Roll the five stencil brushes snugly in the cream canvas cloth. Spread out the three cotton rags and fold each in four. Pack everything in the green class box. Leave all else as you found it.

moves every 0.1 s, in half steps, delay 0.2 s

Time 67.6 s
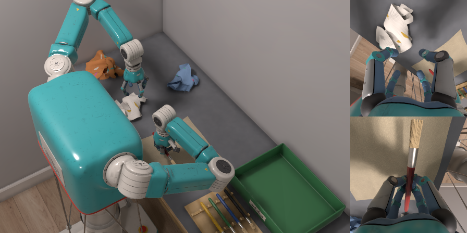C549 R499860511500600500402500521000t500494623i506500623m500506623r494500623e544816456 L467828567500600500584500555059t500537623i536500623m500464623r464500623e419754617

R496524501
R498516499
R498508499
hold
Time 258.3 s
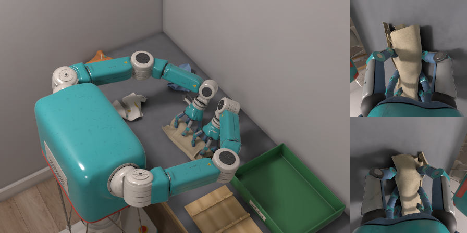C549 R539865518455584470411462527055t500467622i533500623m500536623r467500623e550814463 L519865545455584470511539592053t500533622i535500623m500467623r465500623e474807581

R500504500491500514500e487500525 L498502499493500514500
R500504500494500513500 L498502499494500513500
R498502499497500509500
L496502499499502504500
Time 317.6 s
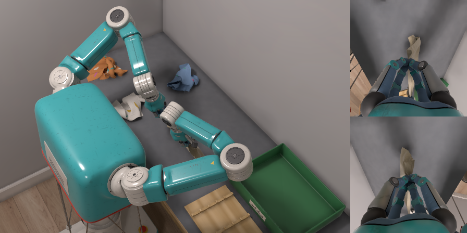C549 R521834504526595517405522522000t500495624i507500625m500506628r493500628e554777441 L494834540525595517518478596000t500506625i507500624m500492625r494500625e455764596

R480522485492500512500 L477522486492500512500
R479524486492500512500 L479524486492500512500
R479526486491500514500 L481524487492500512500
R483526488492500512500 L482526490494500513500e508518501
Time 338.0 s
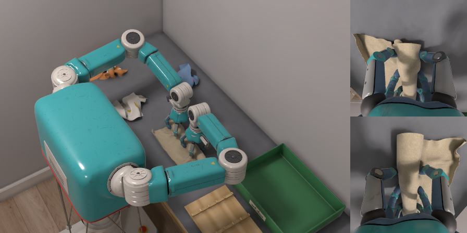C549 R530865520495600497404496527055t500466623i532500624m500535624r468500623e555800454 L512865546496600497526504596050t500532623i535500624m500468623r466500623e465791596

hold
hold
hold
hold
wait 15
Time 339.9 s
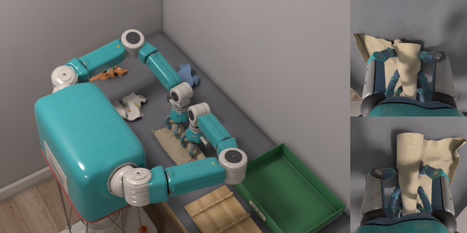C549 R530865520495600497404496527055t500466623i532500624m500535624r468500623e555800454 L512865546496600497526504596050t500532623i535500624m500468623r466500623e465791596

hold
hold
hold
hold
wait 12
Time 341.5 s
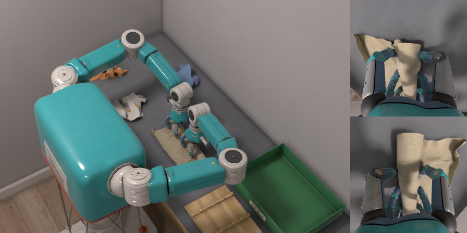C549 R530865520495600497404496527055t500466623i532500624m500535624r468500623e555800454 L512865546496600497526504596050t500532623i535500624m500468623r466500623e465791596

hold
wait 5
R500494500 L500494500
R500490500 L500490500
R502486501 L500486500
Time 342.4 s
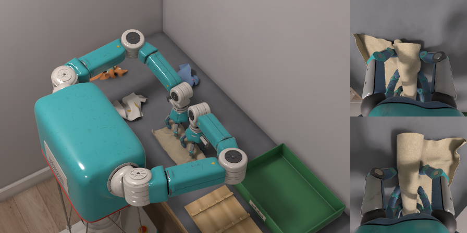C549 R530865520495600497404496527055t500466623i532500624m500535624r468500623e555800454 L512865546496600497526504596050t500532623i535500624m500468623r466500623e465791596

R502484501 L500484500
R502480501 L501482503
R504478501501500498500 L503480503
R508474503 L505476504
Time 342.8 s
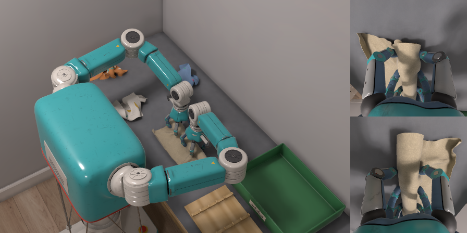C549 R531863520495600497404496527055t500466623i532500624m500535624r468500623e555799454 L512863546495600497526504596050t500532623i535500624m500469623r466500623e464790596

R511474506 L507474505
R516474510 L512474508503500499500
R519474513501498498500 L515476512
R521476514 L519476513
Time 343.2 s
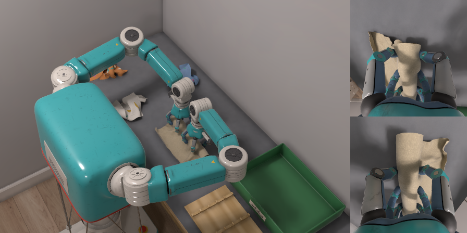C549 R532859521496600498404496527055t500466623i532500624m500535624r468500623e555797454 L514858547496600497526504596050t500532623i535500624m500469623r466500623e464788596

R523476514 L519476513500498500500
R523476514501498498500 L519478513
R523476514 L519478513501500498500
R521476514 L519476513
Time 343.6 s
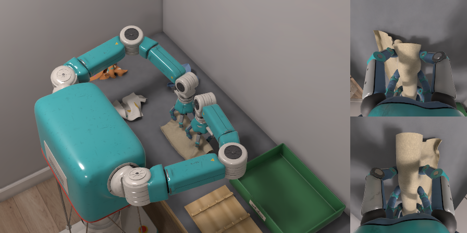C549 R537854524496600498403497526055t500466623i532500624m500535624r468500623e554794455 L518854550496600498525503597050t500532623i535500624m500469623r466500623e464786595

R521476514501500498500 L519476513503500499500
R523478514 L519476513
R523478514501498498500 L521478514
R522478516 L520478515501500498500
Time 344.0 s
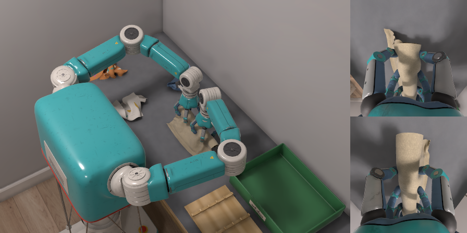C549 R541850527497600498403497525055t500466623i532500624m500535624r468500623e553792457 L522849553497600498524503597050t500532623i535500624m500469623r466500623e465784594

R522480516501500498500 L520478515
R524480517 L521480514
R525482515501498498500 L523482514502498501500
R526484517 L523484514
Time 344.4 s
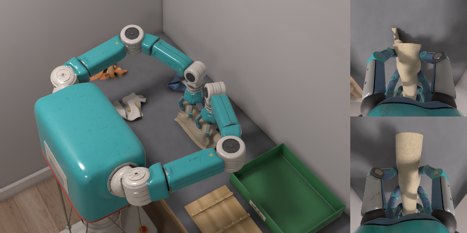C549 R546846530498600499403498524055t500466623i532500624m500535624r468500623e552790459 L527845556498600498524502597050t500532623i535500624m500469623r466500623e466783593

R526486517 L524486517501500498500
R526488517501500498500 L524488517
R526490517 L526490517501500498500
R528492518501498498500 L526490515
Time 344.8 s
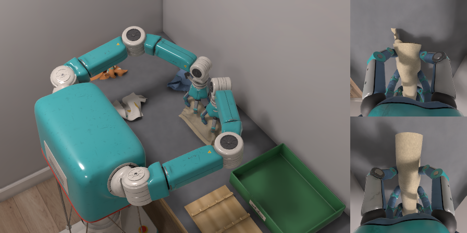C549 R552843534498600499403498523055t500466623i532500624m500535624r468500623e551789463 L532842559498600499523502597050t500532623i535500624m500469623r466500623e468783590

R527492520 L526490517503498499500
R525492519 L524492517
R525492519501500498500 L525492515
R524492517 L525492515
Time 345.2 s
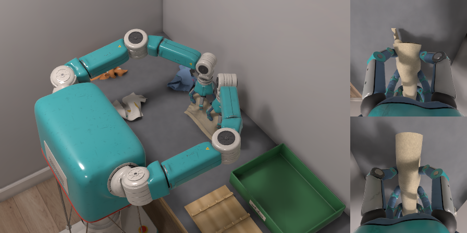C549 R558841538499600499402499522055t500466623i533500624m500535624r468500623e549789467 L538841563499600499522501598050t500532623i535500624m500469623r466500623e470784586

R522492516 L523492514
R520492515501500498500 L519492511501500498500
R516494514501498498500 L516492510501498498500
R513494511 L512492508
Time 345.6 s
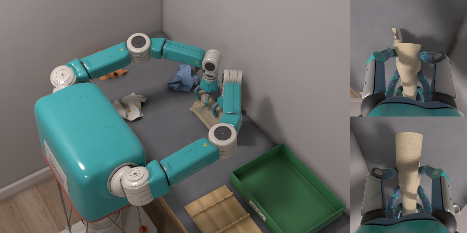C549 R564840541499600499402499522055t500466623i533500624m500535624r469500623e547789472 L544840567499600500521501598050t500532623i535500624m500469623r466500623e473785581

R512494508 L511494506
R508494507 L509494505
R506496506 L506496502
L502496501
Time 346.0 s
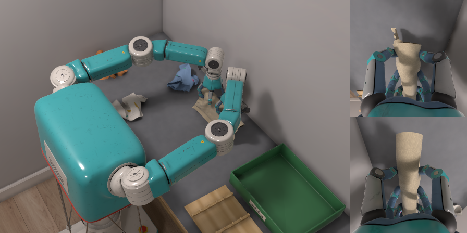C549 R567839543500600500402500520055t500466623i533500624m500535624r469500623e544789475 L547839569500600500520500598050t500532623i535500624m500469623r466500623e475786577

hold
hold
hold
hold
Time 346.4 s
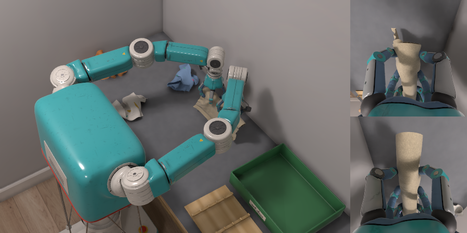C549 R568839544500600500402500520055t500466623i533500624m500535624r469500623e543789477 L548839569500600500520500598050t500532623i535500624m500469623r466500623e475786576

hold
hold
hold
hold
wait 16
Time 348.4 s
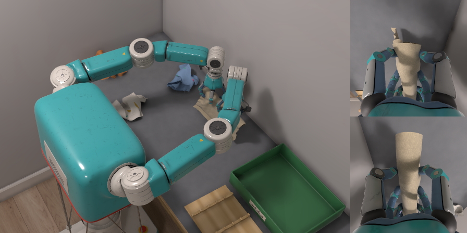C549 R568839544500600500402500520055t500466623i533500624m500535624r469500623e543789477 L548839569500600500520500598050t500532623i535500624m500469623r466500623e475786576

hold
hold
hold
hold
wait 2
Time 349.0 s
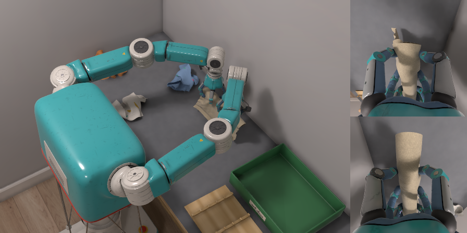C549 R568839544500600500402500520055t500466623i533500624m500535624r469500623e543789477 L548839569500600500520500598050t500532623i535500624m500469623r466500623e475786576

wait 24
R498500499 L499500497
R496504499 L497504497
R494508498 L495508496
R494510498499500502500 L495510496499500502500
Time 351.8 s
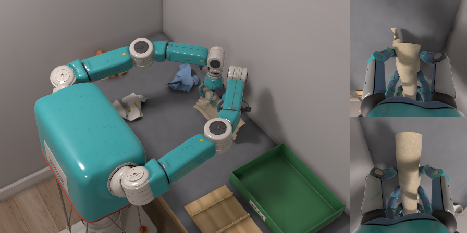C549 R568839544500600500402500520055t500466623i533500624m500535624r469500623e543789477 L548839569500600500520500598050t500532623i535500624m500469623r466500623e475786576

R492514497 L493514495499500504500
R489518494499500502500 L492518493499502504500
R487518494499502504500 L490518492499502504500
R486520493499502504500 L486520491497500503500
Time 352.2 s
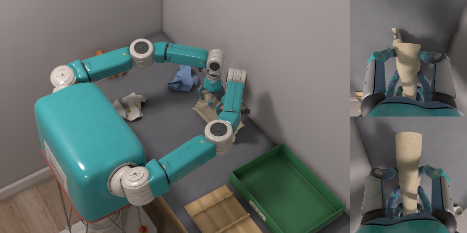C549 R567843543499600499402499520055t500466623i533500624m500535624r469500623e544790476 L547842569498600499520501598050t500532623i535500624m500469623r466500623e475787577

R484520492497500503500 L484520490497500503500
R482520490496500505500 L485520488499500504500
R481518489 L483518488498502506500
R481518487498500506500 L483518488496502505500
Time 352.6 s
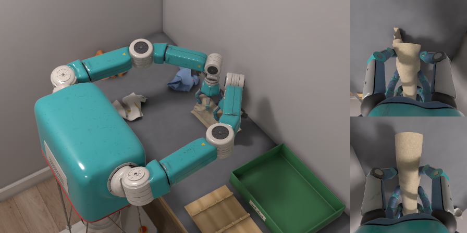C549 R564847542496600497402497520055t500467623i533500624m500535624r469500623e545793474 L544847567496600497520504598050t500532623i535500624m500469623r466500623e475790579

R481518489496500505500 L483518488496500505500
R481518489496500505500 L481520489496500505500
R481518489495500507500 L481518487496500505500
R479516486495500507500 L481516487495500507500
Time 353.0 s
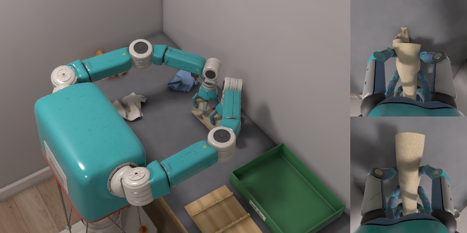C549 R561852539493600494402494520054t500467623i533500624m500535624r469500623e546796473 L540852564492600495520507598050t500532623i535500624m500469623r466500623e474792581

R479514486495500507500 L479516486495502509500
R479514486495500509500 L479514486495502509500
R477514486494500511500 L479514486494500511500
R477512486494500511500 L477514486494500511500
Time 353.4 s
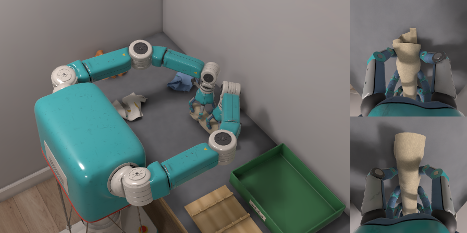C549 R556856536487599491403489521054t500467623i533500624m500535624r469500623e547798471 L536856562487599491520512597050t500532623i535500624m500469623r466500623e473794583

R479510486494500511500 L477512486494502511500
R477510486492500510500 L477512486494502511500
R479510486492500510500 L479512486494500511500
R479510486492500512500 L479512486492500512500
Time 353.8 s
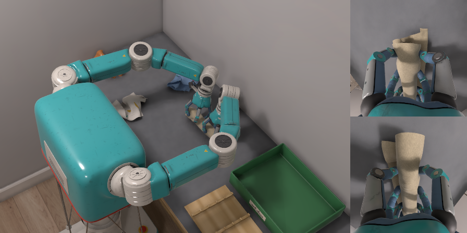C549 R552860534479597487404483522054t500467623i533500624m500534624r469500623e548801471 L532859559479597486519518597050t500532623i535500624m500469623r466500623e473797583

R479508486491500514500 L479510486491502514500
R478508484490500516500 L478510484490502516500
R478506484490500518500 L478508484490500518500
R477504486487500519500 L477506486489500519500
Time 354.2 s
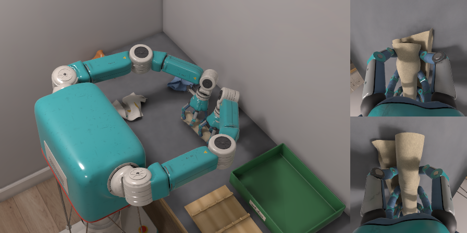C549 R547863530470593480406475523054t500467623i533500624m500534624r469500623e547804471 L527862556470593480517525595050t500532623i535500624m500469623r466500623e473800583

R479502486487498519500 L479504488486500521500
R481502487487498519500 L479504486486500521500
R485500488487500519500 L483502488489500519500
R488498492488500517500 L486500493490502518500
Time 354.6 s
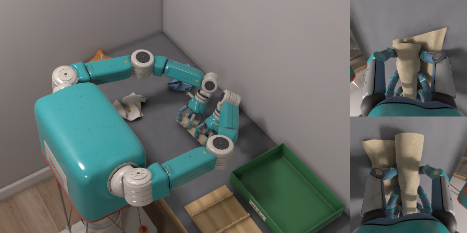C549 R542864527458586472410464526054t500467623i533500624m500534624r468500623e546807473 L522864553458586471512537592050t500532623i534500624m500468623r466500623e474804580

R490496492491500514500 L487500494493502514500
R492498493492500510500 L489500494494500511500
R493498495495500509500e494500511 L491498495495500509500
R495498496495500507500e497496509 L492498497497500508500
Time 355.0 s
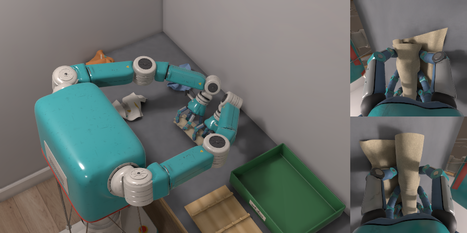C549 R539864526448578466415456529053t500467623i533500624m500534624r468500623e543810477 L520864551448578465507545589051t500532623i534500624m500468623r466500623e476808574

hold
hold
hold
hold
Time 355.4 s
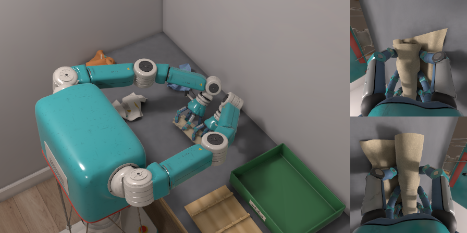C549 R539864525445575464417454530053t500467623i533500624m500534624r468500623e542810479 L519864550445575463505547588051t500532623i534500624m500468623r466500623e477810573

hold
R504498501505500493500t500508498i487500496m500488496r511500497 L503498503506502494500t500492498i488500497m500512497r511500498
R509498505508500488500t500500499i497500498m500497498r502500499 L509498505510502489500t500500499i497500498m500502499r503500499
R513496506512500485500t500493500i506500499m500506499r492500500 L510498508512500485500t500508500i505500499m500493500r494500500
R512496508512500483500t500491500i509500499m500508500r490500500 L510496508510500484500t500509500i508500500m500490500r492500500
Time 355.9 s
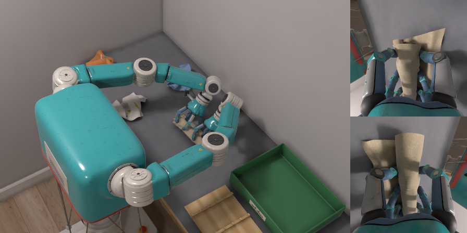C549 R539864526448578466415456529053t500467623i533500624m500534623r468500623e542809478 L519864551448578465507545589051t500532623i534500624m500468623r466500623e476809574

R512496508512500485500t500491500i509500499m500509500r489500500 L512496508510500484500t500510500i508500500m500489500r492500500
R510498508508500488500t500492500i505500500m500505500r494500500 L514496507509500486500t500509500i505500500m500494500
R512498508508500488500m500502500r498500500 L514496507508500488500t500507500i502500500r498500500
R512498508508500488500t500495501 L512498508508500488500t500506500
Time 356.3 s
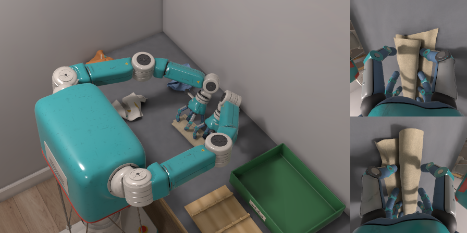C549 R542864527457586472411464526069t500459623i541500623m500542623r459500623e545806475 L522864553457585471512537592068t500540623i541500623m500458623r459500623e475806578

R512496508508500488500 L512496508508500488500
R512496508509500486500 L512496508509500486500t500501500i498500500m500502500r501500500
R510494508512500485500t500499500i498500500m500498500r502500500 L513494506510500484500t500494500i493500499m500507499r507500499
R509492505512500483500t500506499i493500499m500493499r507500499 L510492508511500481500t500489499i487500498m500513498r513500498
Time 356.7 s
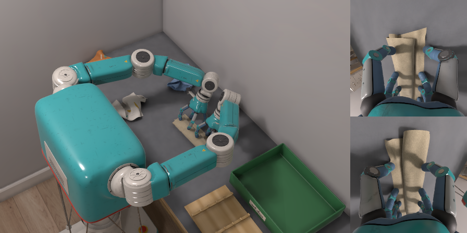C549 R546864530465591477408471524075t500455623i542500623m500543623r458500623e546804473 L526864555464591477515530594075t500546623i542500623m500458623r457500623e474804580

R511492506513500481500t500503500i500500501m500500501r499500500 L510492508514500479500t500490499m500512498
R510494508514500479500t500503500i496500500m500496500r504500500 L510492508514500479500t500502501i506500501m500495501r494500501
R508492507513500481500i503500500m500503500r497500500 L511492506513500481500r490500502
R507492505512500483500 L509494505510500482500t500505501
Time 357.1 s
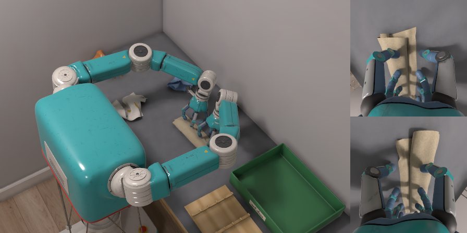C549 R548864531478596485404481522069t500458623i540500623m500540623r460500623e548801470 L528863557478596485518519596055t500536622i532500622m500468621r468500621e472800585

R506494502508500490500i503500500m500503500r497500500 L506496502506500489500
Lm500498500
hold
R498498499 L498496499
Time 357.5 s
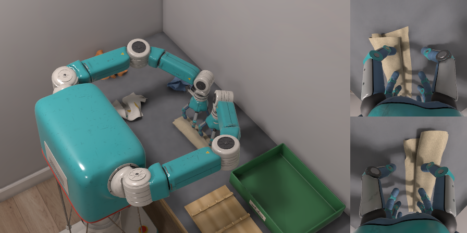C549 R550863533488599492403489521070t500458623i541500623m500542623r459500623e550798466 L531863558488599491520511597070t500542623i542500623m500459623r458500623e471797588

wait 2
R498488499501500496500t500493500i507500500m500507500r493500500 L498488499503500497500t500507500i507500500m500493500r493500500
R497480497504500495500 L496478499504500495500
R492472493505500493500 L491472495505500493500r495500500
R486472491505500491500 L486474491505500491500
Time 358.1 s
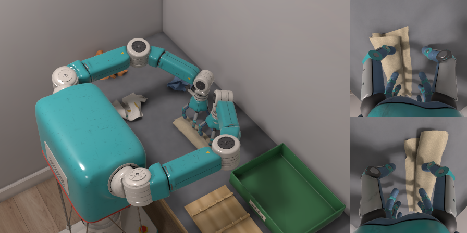C549 R550862533489599493403491521076t500455623i545500623m500545623r455500623e550798466 L531861558489599493520510598077t500545623i545500623m500455623r455500623e470796588

R479476486508500488500 L479478486508500490500
R476484483508500488500 L475484485508500488500
R478488484505500491500 L478488484506500489500
R482492490505500493500 L483492488505500493500
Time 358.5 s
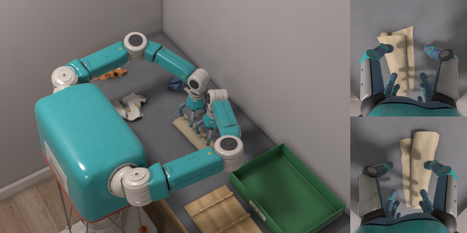C549 R547857531496600498402497520083t500451623i548500623m500548623r452500623e552794462 L527857556496600497521503598084t500549623i549500623m500452623r452500623e468791591

R491494495 L491494495
hold
hold
hold
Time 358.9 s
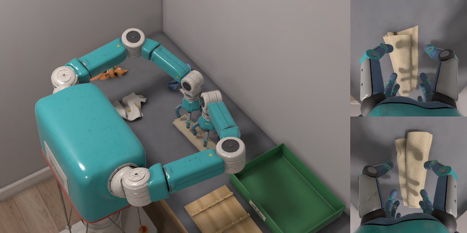C549 R545856529500600500402500520083t500451623i548500623m500548623r452500623e553792459 L525856554500600500521500598084t500549623i549500623m500451623r452500623e466788594

R492502493508500490500 L494500494506500489500
R487504489514502479500 L487504489514500479500
R483504488517502474500 L483504488517500476500
R484506490517500476500 L482506490514500477500
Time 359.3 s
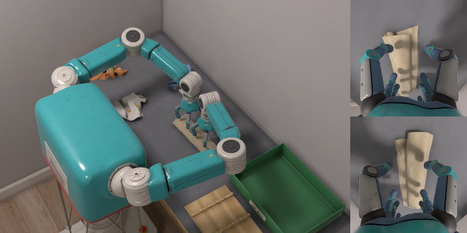C549 R544857528505600504402504520083t500451623i548500623m500548623r452500623e553791458 L524856554505600503520496598084t500549623i549500623m500451623r452500623e465788594

R489512494512500485500 L489508494510500482500e495486502
R496514499507500492500 L495512496506500489500e501494498
R502512501 L500512500
R505510504 L505512504503500499500
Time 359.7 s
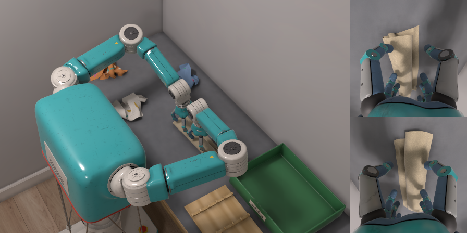C549 R542859527520597513404517522084t500451623i548500623m500548623r452500623e554790455 L522858553520597513519484597084t500549623i549500623m500451623r452500623e464784595

R508506507 L510508508
R512500508 L513500506500500500500
R514496509 L512496508
R514496509 L512496508
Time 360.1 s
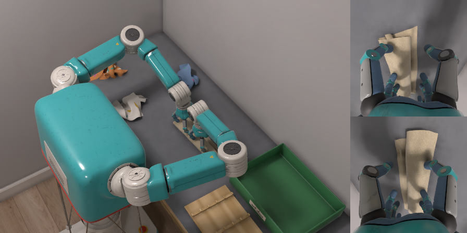C549 R544861528520597514404517522084t500451623i549500623m500549623r452500623e554791455 L524861554521597514519482597084t500549623i549500623m500451623r452500623e465785595

R514496509 L514496509
R514498509 L514496509
R514498509 L514496509
R514498509 L514498509
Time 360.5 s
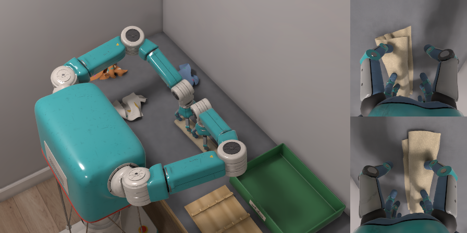C549 R547861530520597514404517522084t500451623i549500623m500549623r452500623e554792456 L527861556521597514519482597084t500549623i549500623m500451623r452500623e465786594

R513498511 L516498510
R511498510 L514498509
R512498508 L512498508
R514498509 L512498508
